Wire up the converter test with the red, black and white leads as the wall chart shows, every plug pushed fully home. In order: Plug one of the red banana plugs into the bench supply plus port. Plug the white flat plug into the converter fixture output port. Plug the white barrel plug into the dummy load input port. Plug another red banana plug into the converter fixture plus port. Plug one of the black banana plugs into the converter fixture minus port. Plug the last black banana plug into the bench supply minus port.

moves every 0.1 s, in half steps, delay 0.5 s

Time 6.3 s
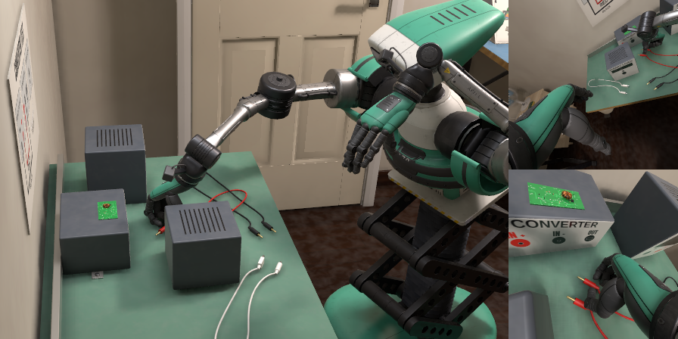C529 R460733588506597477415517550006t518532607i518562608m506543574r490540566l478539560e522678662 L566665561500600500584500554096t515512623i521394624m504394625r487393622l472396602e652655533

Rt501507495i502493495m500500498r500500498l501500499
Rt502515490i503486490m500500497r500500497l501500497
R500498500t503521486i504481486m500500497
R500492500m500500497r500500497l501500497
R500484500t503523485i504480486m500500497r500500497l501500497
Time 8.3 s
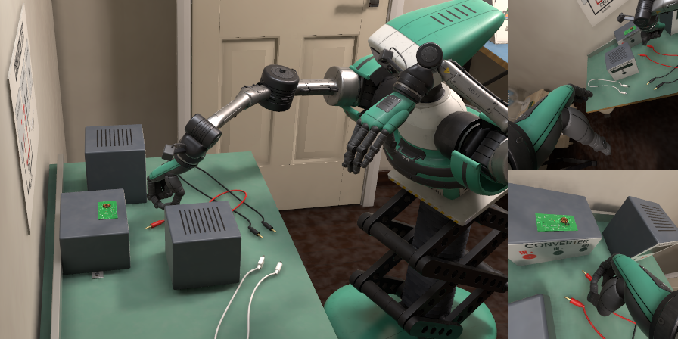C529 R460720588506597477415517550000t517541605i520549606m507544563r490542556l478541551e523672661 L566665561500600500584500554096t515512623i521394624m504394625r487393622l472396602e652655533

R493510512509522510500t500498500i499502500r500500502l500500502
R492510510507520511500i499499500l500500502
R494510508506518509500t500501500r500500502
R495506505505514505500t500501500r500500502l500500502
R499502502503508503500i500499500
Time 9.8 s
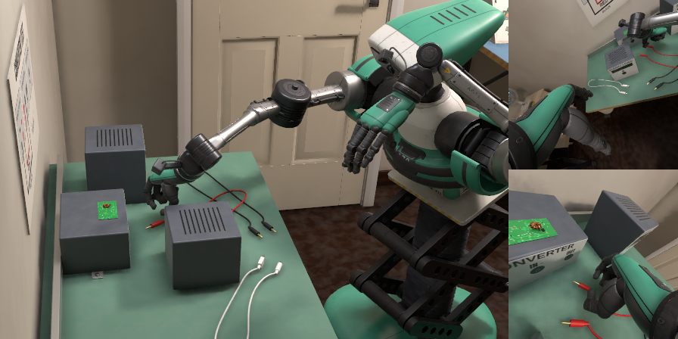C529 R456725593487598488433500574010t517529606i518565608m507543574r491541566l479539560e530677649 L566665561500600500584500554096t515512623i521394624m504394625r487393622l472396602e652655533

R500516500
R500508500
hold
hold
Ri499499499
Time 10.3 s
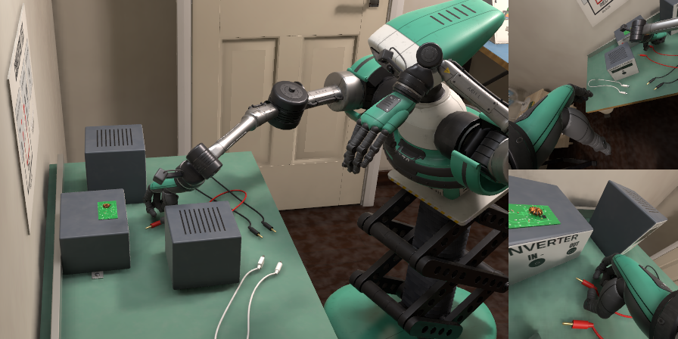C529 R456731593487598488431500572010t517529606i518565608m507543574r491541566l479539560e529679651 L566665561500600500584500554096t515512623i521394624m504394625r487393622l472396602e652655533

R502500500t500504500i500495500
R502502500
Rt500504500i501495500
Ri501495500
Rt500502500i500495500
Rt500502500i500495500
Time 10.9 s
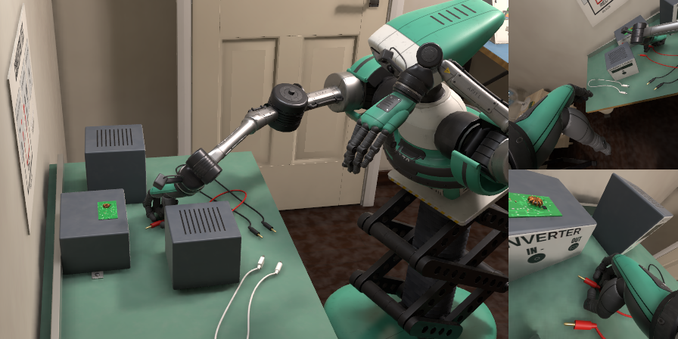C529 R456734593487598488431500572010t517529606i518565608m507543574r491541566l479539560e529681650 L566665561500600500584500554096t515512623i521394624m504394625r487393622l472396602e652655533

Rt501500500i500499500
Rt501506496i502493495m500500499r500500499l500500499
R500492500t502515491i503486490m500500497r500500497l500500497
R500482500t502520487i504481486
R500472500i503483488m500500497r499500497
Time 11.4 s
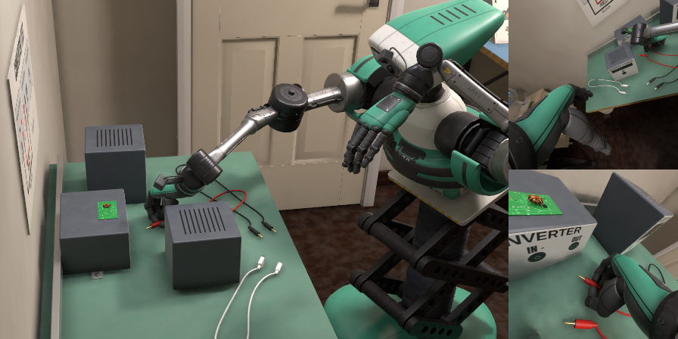C529 R456734593487598488431500572002t517534606i519558608m507543574r491541566l479539560e529681650 L566665561500600500584500554096t515512623i521394624m504394625r487393622l472396602e652655533

R500468502t502520488i503481487m500500497r499500497l501500498
R500462502m500500497l501501498
R500458500i504481487m500500497r500500497l501501498
R500462500m500500497r500501497l500500498
R502474500
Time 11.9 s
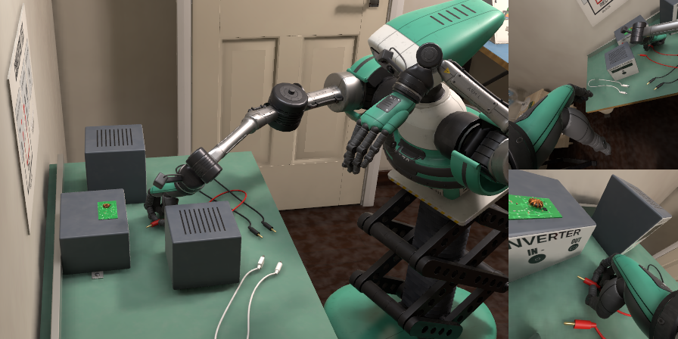C529 R456732593487598488431500572000t518536605i519555607m507543571r491540563l479539557e529680650 L566665561500600500584500554096t515512623i521394624m504394625r487393622l472396602e652655533

R502486500m500500497r500501497l500500498
hold
hold
R502486510498506499500t502518489i504482487m500501498r500501499l500501499
R505474519495512495500t502515492i504485490l500501499
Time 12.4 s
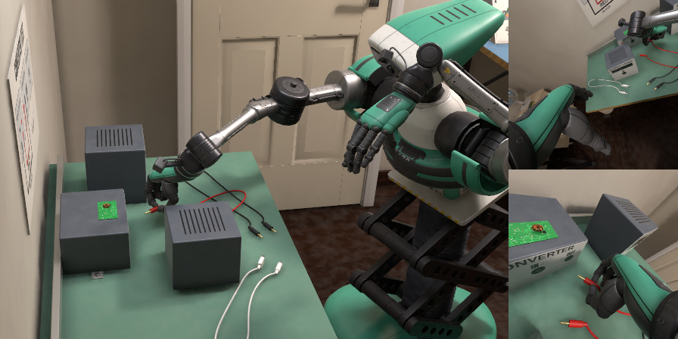C529 R456723593487598488431500572000t518536605i519555608m507543567r490541559l479540554e529676650 L566665561500600500584500554096t515512623i521394624m504394625r487393622l472396602e652655533

R511474534490520494500t501512493i503487491r500501499
R514480548488524495500t501511494i503488492m500501500r500501499l500501499
R517486560488528493500t501510495i502489493
R521490567487530491500t501509496i502490494
R523494568487530489500t501508496
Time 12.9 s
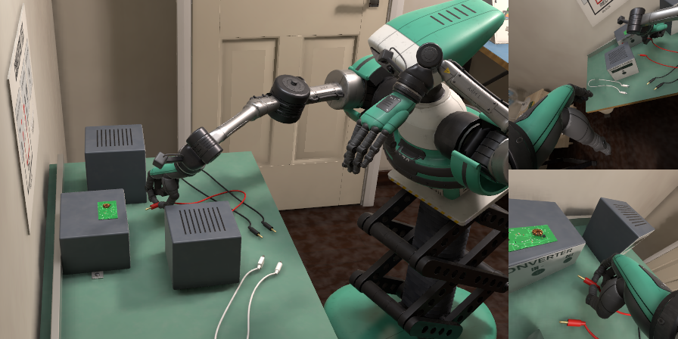C529 R456720593487598488432500573000t518536605i519555608m507544564r490542557l478540552e529674651 L566665561500600500584500554096t515512623i521394624m504394625r487393622l472396602e652655533

R519496569487530489500i500491495
R505496571487532489500i499492495
R491498570487532489500i498492495
R482500570487530489500
R478502569487530489500
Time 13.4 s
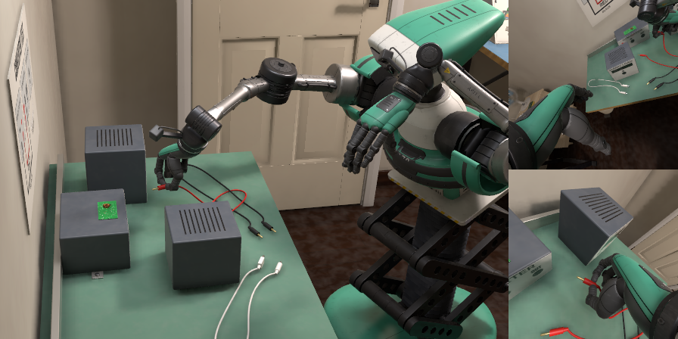C529 R460716606489597480451512586000t518536606i521555608m507545563r490543556l478542551e521669667 L566665561500600500584500554096t515512623i521394624m504394625r487393622l472396602e652655533

R476504568487530491500t502507496i501492495
R477508563487530491500
R482520552490526492500
R487528538492520494500
R493530522495512495500
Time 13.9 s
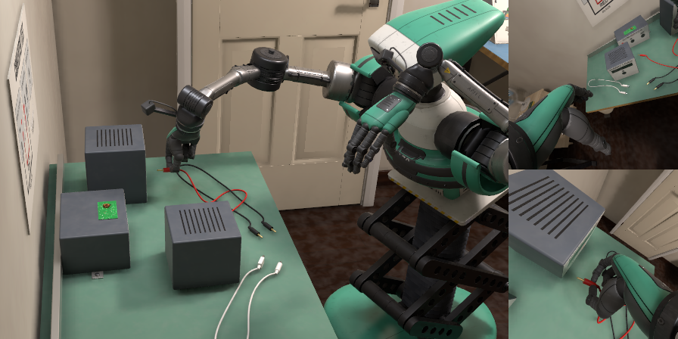C529 R460715624491595471478527594000t517535606i520555608m507545563r490543556l478542551e516669685 L566665561500600500584500554096t515512623i521394624m504394625r487393622l472396602e652655533

R497524511498506499500
R500514502498502500500
R500504502
hold
hold
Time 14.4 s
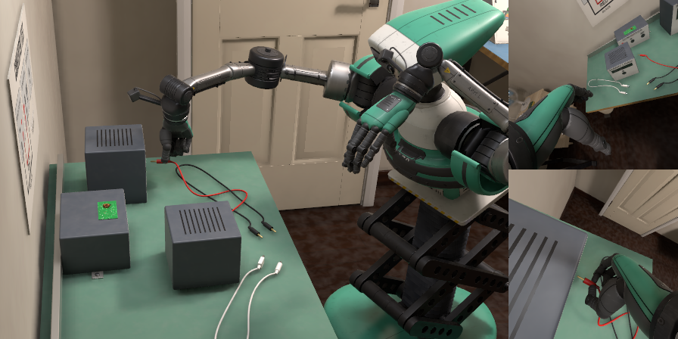C529 R455719639490592463504538593000t518535606i519555608m507545563r490543556l478542551e515673695 L566665561500600500584500554096t515512623i521394624m504394625r487393622l472396602e652655533

R495502497
R490504494
R488504495
R490504494
R491502496
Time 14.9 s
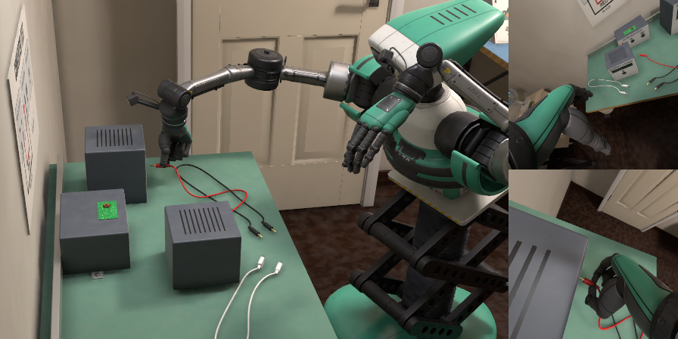C529 R454723640489592461507539592000t518535606i519555608m507545563r490543555l478542551e515674697 L566665561500600500584500554096t515512623i521394624m504394625r487393622l472396602e652655533

R489500499
R488500501500496500500
R491500504500490502500
R491500506499486502500
R489500507499484502500
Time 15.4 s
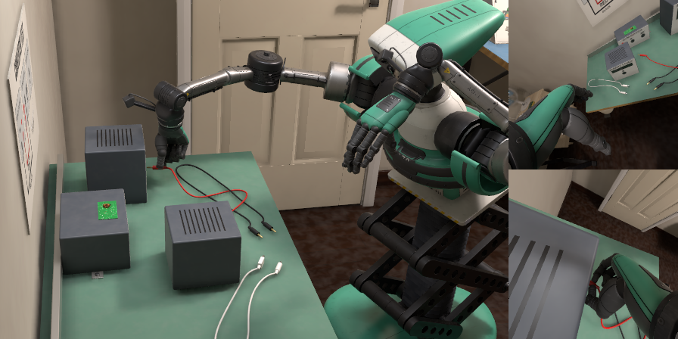C529 R452723639490592461507539592000t518535606i519555608m507545563r490543555l478542551e515675694 L566665561500600500584500554096t515512623i521394624m504394625r487393622l472396602e652655533

R491500504498490500500
hold
hold
hold
R490500500499494502500t502513494i502487492m500500501r499500501l501500501
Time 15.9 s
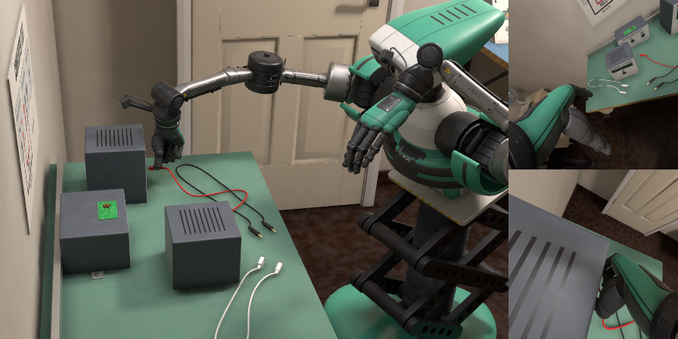C529 R450724639491592461501539592000t518535605i519555608m507545563r490543555l478542551e515675693 L566665561500600500584500554096t515512623i521394624m504394625r487393622l472396602e652655533

R485500499499490504500t503520489i504481486
R483500498t504520488i504481485
R483500496499498502500t505521487i504479484m500500499
R484500496r500500499l500500499
R483500496t506520488
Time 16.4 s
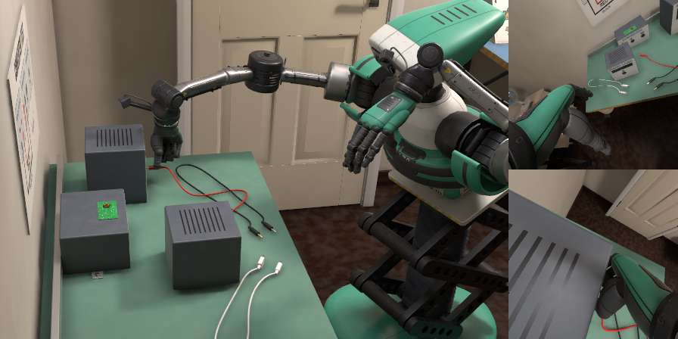C529 R449724640493591460497540592000t517535605i519555608m507545563r490543555l478542551e515675694 L566665561500600500584500554096t515512623i521394624m504394625r487393622l472396602e652655533

R481502497t506520487i505479484
R481502498
R482500500
R488498501
R487498499
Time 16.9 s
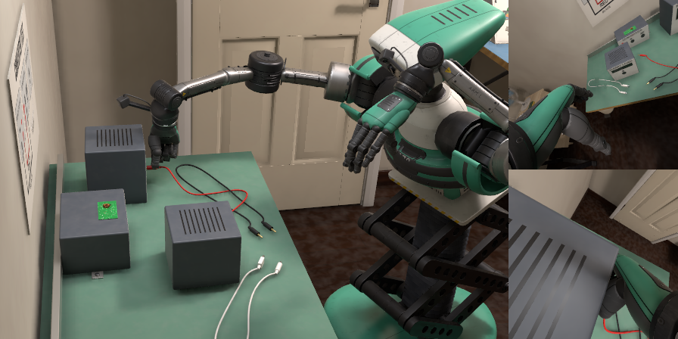C529 R447724640493591459492541591000t515537605i519555608m507545563r490543556l478542552e515675694 L566665561500600500584500554096t515512623i521394624m504394625r487393622l472396602e652655533

R487496497
R486496495
R488498495
R495500497
R500500502
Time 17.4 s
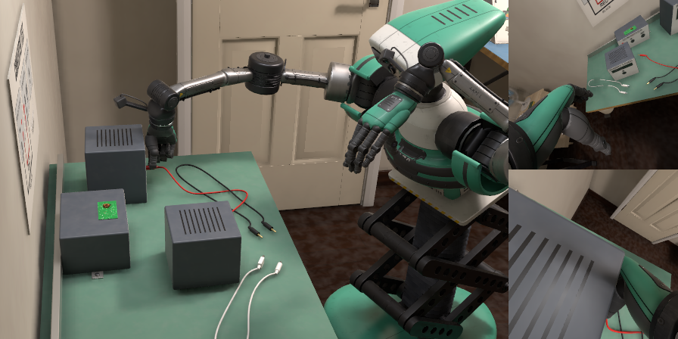C529 R445724640493591459492541591000t514537605i519555609m507545563r490543556l478542551e515675692 L566665561500600500584500554096t515512623i521394624m504394625r487393622l472396602e652655533

hold
hold
hold
Rt505516491i504483489
Rt502506497i501494497
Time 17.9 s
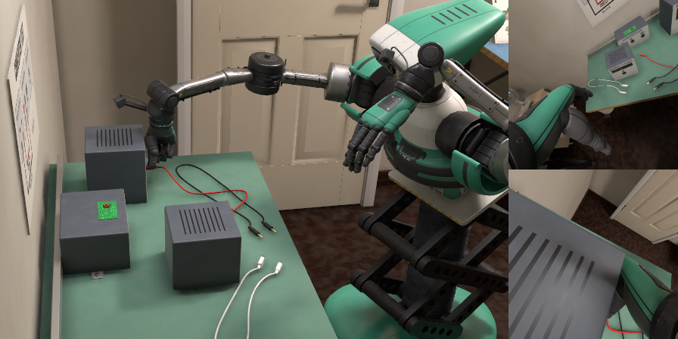C529 R445724639492591459492541591000t513537605i519555609m507545563r490543556l478542551e515675692 L566665561500600499584500554096t515512623i521394624m504394625r487393622l472396602e652655533

Rt500499500i500501500
R500500500t500499500
Rt501498500i500502500
Rt501497500i500502500
Rt501494500i499507499m500499502r500499502l500499501
Rt502491501i499509499m500499506r500497503
